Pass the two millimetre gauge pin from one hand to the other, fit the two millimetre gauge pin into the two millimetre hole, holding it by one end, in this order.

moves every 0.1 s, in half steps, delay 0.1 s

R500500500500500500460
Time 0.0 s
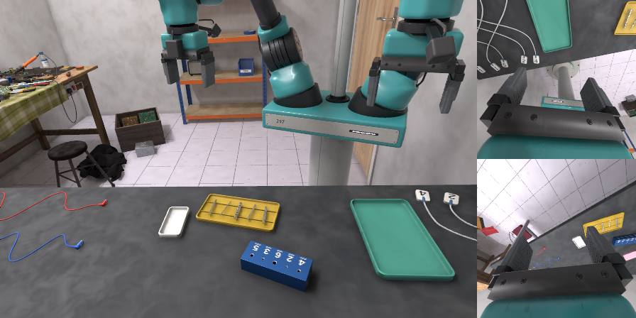C530 R470546423500600500588500452094 L568545362500600499412500547094

R503504491500500500460
R507512475500500500460
R512522453500498500460
R519532435500498500460
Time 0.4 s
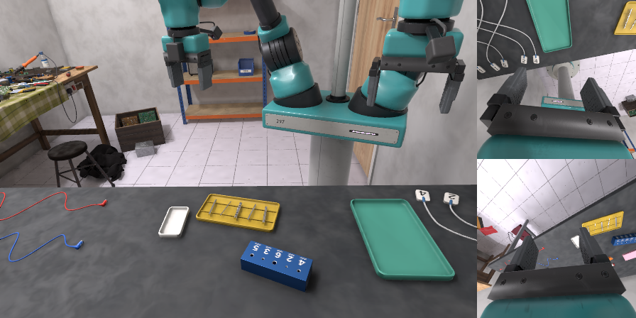C530 R471548419500600500588500452067 L568545362500600499412500547094

R524538421500498500460
R526542416500498500460
R525546413500498500468
R524546415
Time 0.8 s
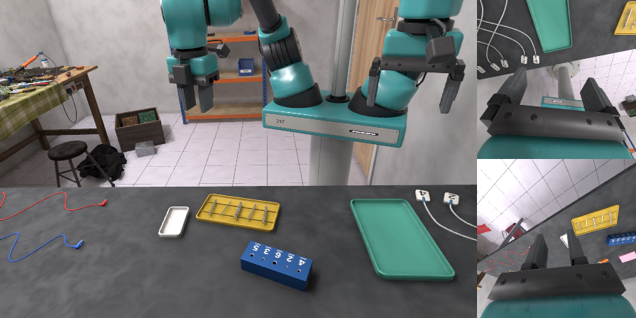C530 R476556402500600500589500454031 L568545362500600499412500547094

R525550418500498500500
R525554418
R524556421497498501500
R523560423497496501500
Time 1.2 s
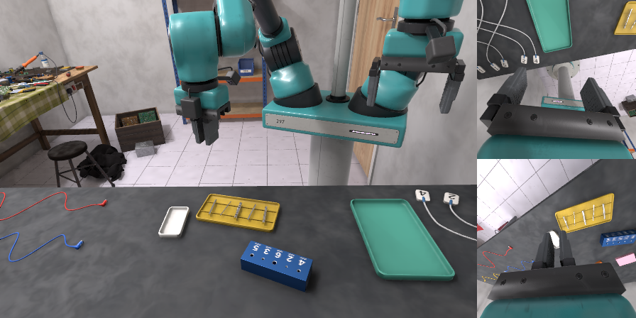C530 R481568384500600501589500455013 L568545362500600499412500547094

R520566433
R517572440500498500500
R510564459
R506554479
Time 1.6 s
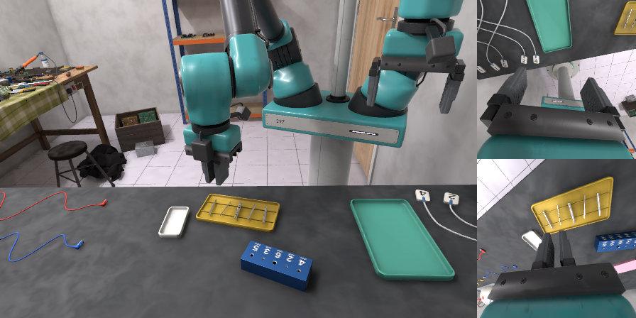C530 R486582369500600501590500457013 L568545362500600499412500547094

R501534492
hold
R500502500
hold
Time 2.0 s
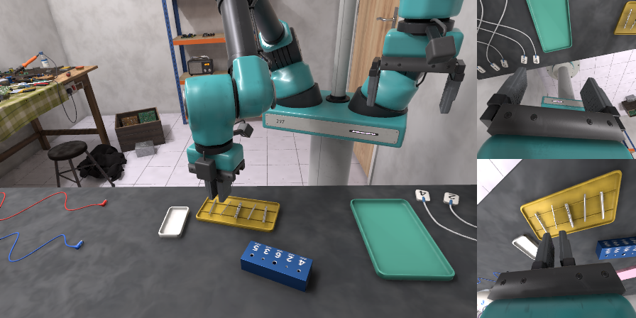C530 R486589367500600500590500457013 L568545362500600499412500547094

hold
R499506502
R499520502
R499534502498500499500
R500542500
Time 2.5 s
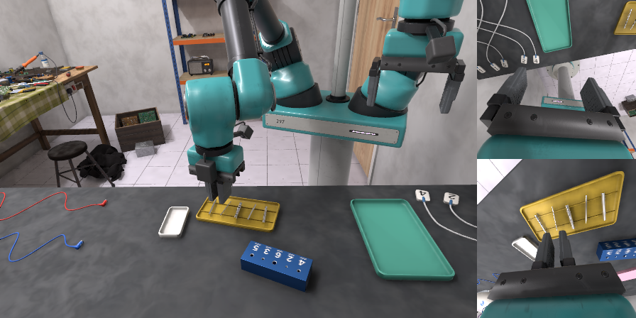C530 R486591368500600500590500457013 L568545362500600499412500547094

R500542500
R500532500
R497520501
R500514500
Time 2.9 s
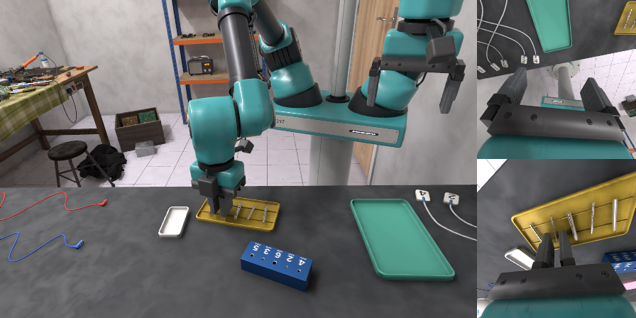C530 R486599368500600500590500457013 L568545362500600499412500547094

R500508500
hold
hold
R500504500500500500487
hold
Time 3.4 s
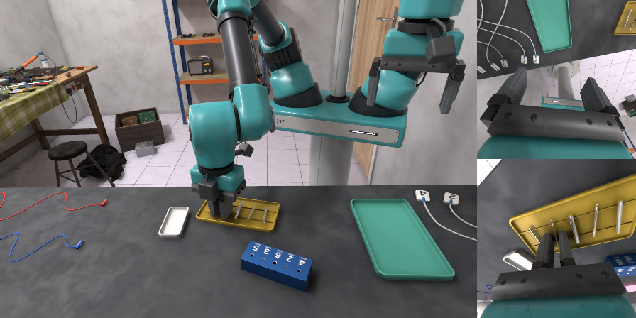C530 R486600368500600499590500457012 L568545362500600499412500547094

hold
hold
R500500500 L496500499500502500460
R500488500 L487502493497506503460
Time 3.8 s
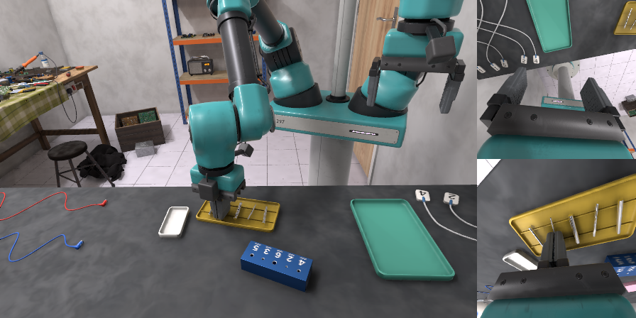C530 R486600368500600499590500457001 L568545362500600499412500548094

R500474500501502496500 L474506489495512509460
R503466497508510488500 L463506485493518513460
R505468493513520481500 L455508482491522514460
R511470487514522478500 L455508482491524514466
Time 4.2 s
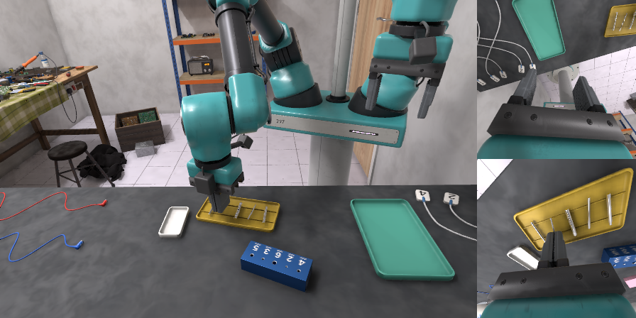C530 R486595367506600503588496452001 L562546360493600495418497557060

R514472484517524476500 L454508481491524514500
R518474481518524474500 L454508479493522514500
R518478479517522476500 L454508481492522516500
R521480478517522476500 L455510482490524516500
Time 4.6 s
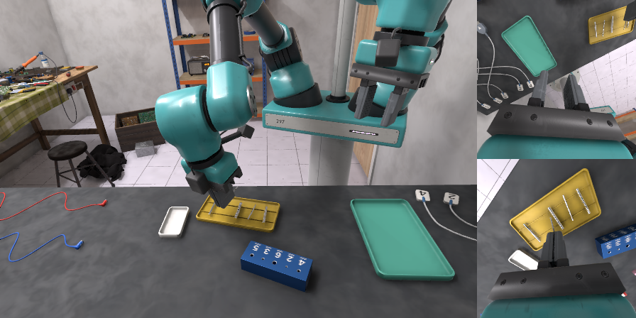C530 R489589364525596512576488436001 L552548355481598491430493571030

R521482478515524476500 L455510482491522514500
R521482478515524476500 L454510481491522514500
R523482478515522476500 L455510484490524516500
R521484476517522476500 L455510484492524516500
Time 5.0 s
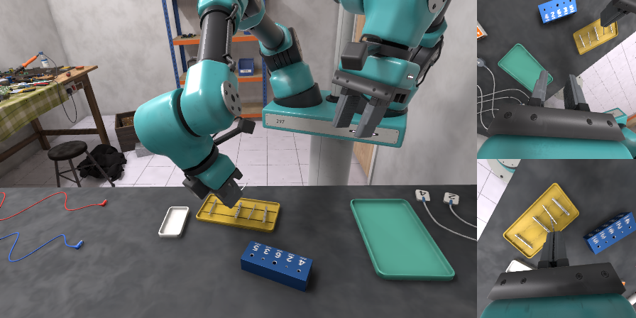C530 R494585359544588517561484422001 L542550351469594489444491583030

R521486476517524476500 L455512482493522514500
R521488476515524476500 L457514483491522514500
R521486476515524476500 L457512484490522516500
R523486476515524476500 L457512484491522514500
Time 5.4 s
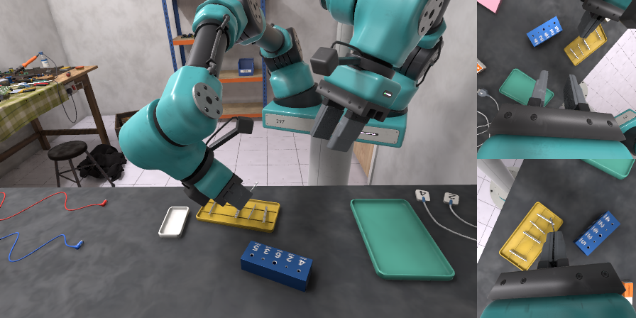C530 R499581353562576517543485411001 L532553348457590490461492592030

R523486476516522474500 L457514484493524514500
R521488476516522474500 L456516486493524514500
R521490476517524476500 L458518487491522514500
R521488476517524476500 L460520488490522516500
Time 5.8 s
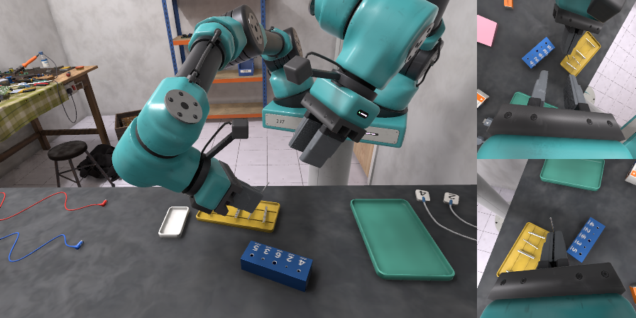C530 R504578348578561513525490404001 L522556345446584493478495597030

R524488475515524476500 L460524488493522514500
R523488476514522478500 L461526490493520513500
R518488479514520479500 L467528492494516511500
R511494487507512487500 L477526494495510507500
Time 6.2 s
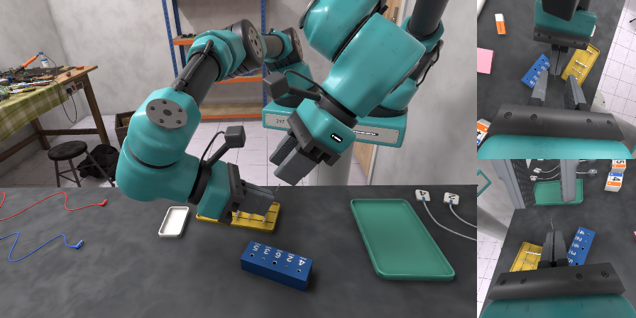C530 R509576343589546506507499400001 L514562342438578497494499600030

L484522496
L494510500500500500500
hold
L500500500
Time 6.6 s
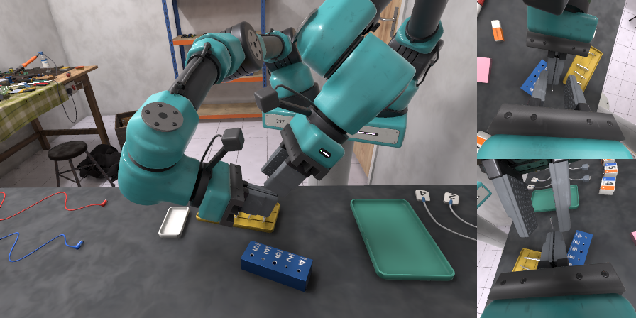C530 R510575342591542503503500400001 L511565342436577498497500600030

hold
L500502500500500500482
L501506496
L502512494
L502512494
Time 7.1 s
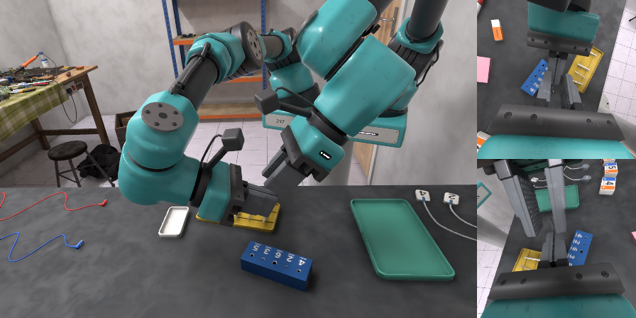C530 R510575342591542503503500400001 L511566341436577498497500600015

L501506496
L501502498
hold
L500500500500500500488
hold
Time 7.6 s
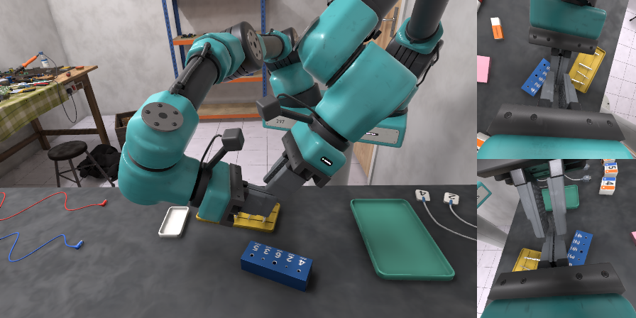C530 R510575342591542503503500400001 L511568340436577498497500600012

hold
hold
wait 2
R500498500500500500512
hold
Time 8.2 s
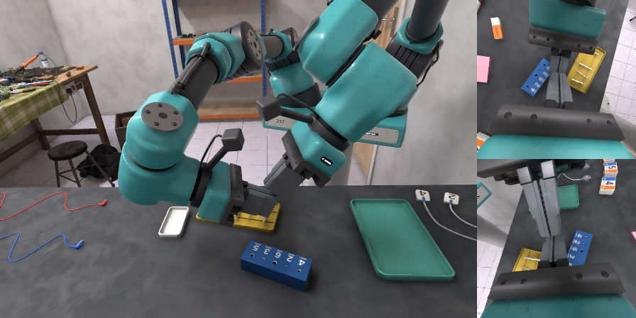C530 R510575342591542503503500400001 L511568341436577498497500600001

R500500500
hold
R496500501500500500527
R482500504
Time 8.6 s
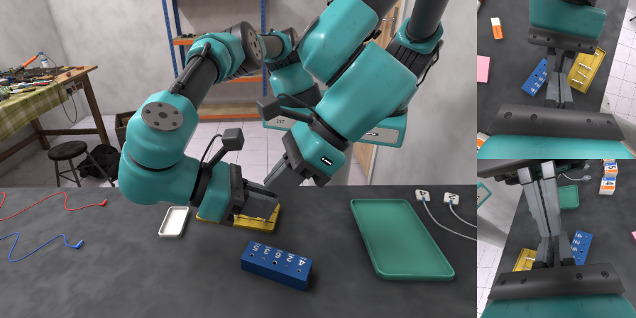C530 R510575342591542503503500400013 L511568340436577498497500600001

R467496509 L501502496501500496500
R453486526 L505510485500500487500
R445474542 L509520469500500477500
R446466551 L506528460501500468500
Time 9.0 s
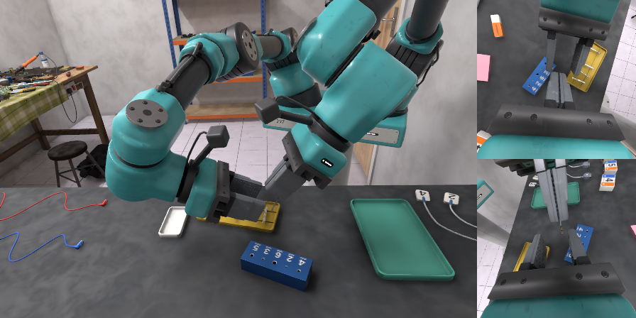C530 R503574344591542503503500400040 L512569339440580498497500600001

R456466552 L504534455502500465500
R469472544 L499542455502500465500
R482482527 L497546461501500467500
R492490512 L497544473501500475500
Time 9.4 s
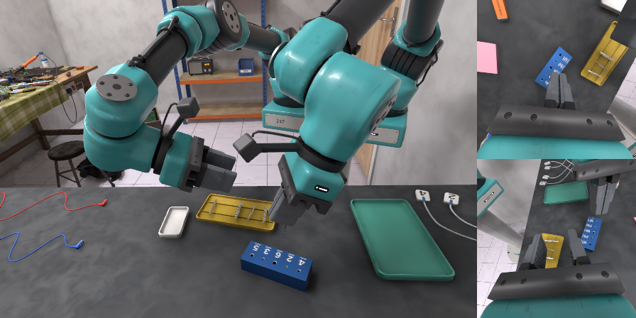C530 R494567355591542503503500400040 L513576330461592500497499600001

R497496503 L497536486500498483500
L498522493
L498508499499500497500
hold
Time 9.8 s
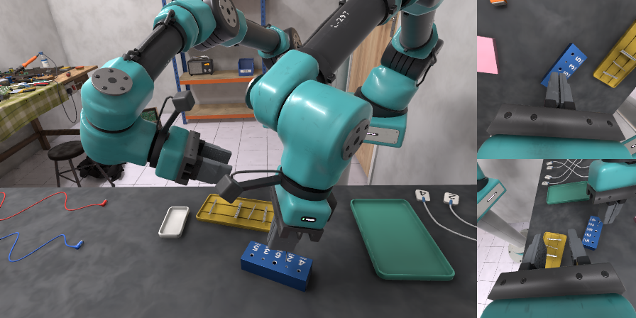C530 R492566357591542503503500400040 L512583326474597500496499600001

hold
L502508501
L502514501
L502512501
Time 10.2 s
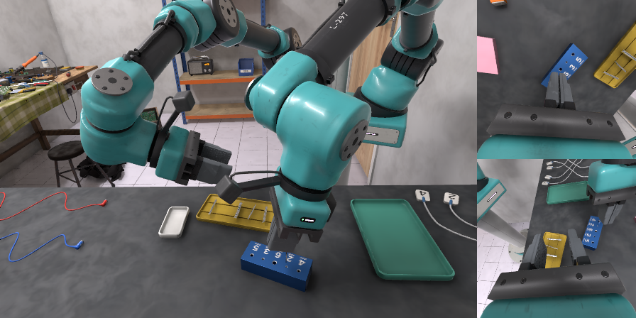C530 R492566357591542503503500400040 L512584326474597500496500600001

hold
hold
hold
L500502500
L500506500
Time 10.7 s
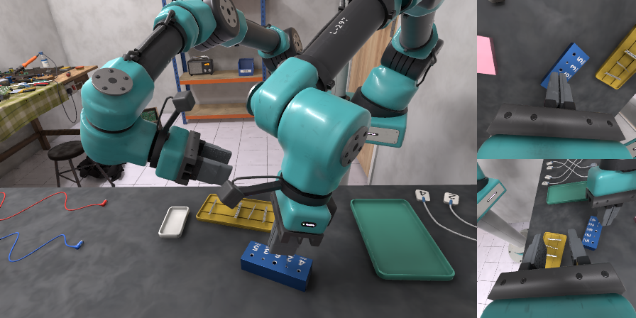C530 R492566357591542503503500400040 L513585326474597499496500600001

L500510500
L500510500
L500512500
L500514500
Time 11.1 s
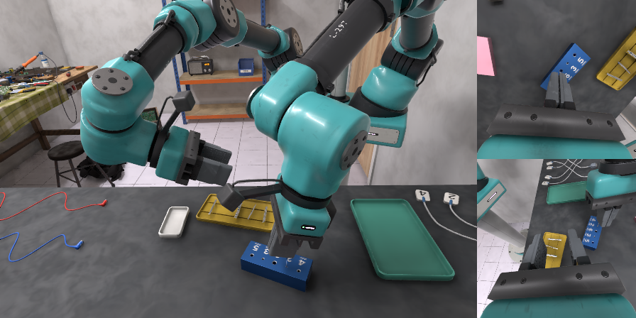C530 R492566357591542503503500400040 L512587326474597500496499600001

L500510500
L500510500
L500510500
L500510500
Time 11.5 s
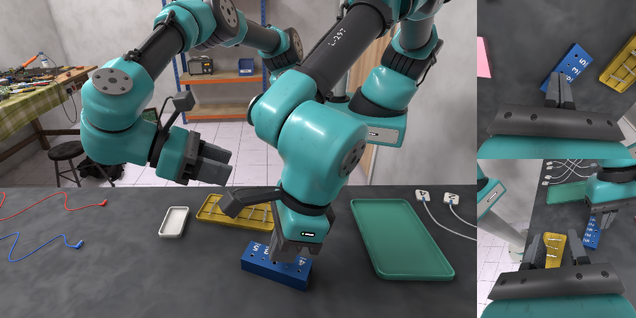C530 R492566357591542503503500400040 L513590326474597500496499600001

L500508500
L500510500
L500508500
hold
